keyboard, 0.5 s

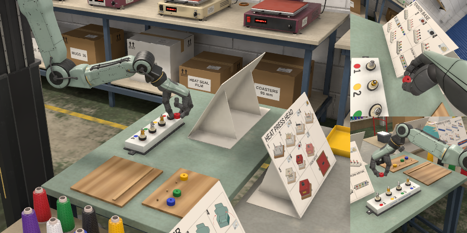R -9 866 1822, 0 100 -1, 97 0 23, 19, tips 20 36 149, 30 75 150, 8 75 149, -13 51 68. Base. Camera 988, -1 43 90, 100 2 0

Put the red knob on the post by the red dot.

> a21 f1 w100 q17 x15
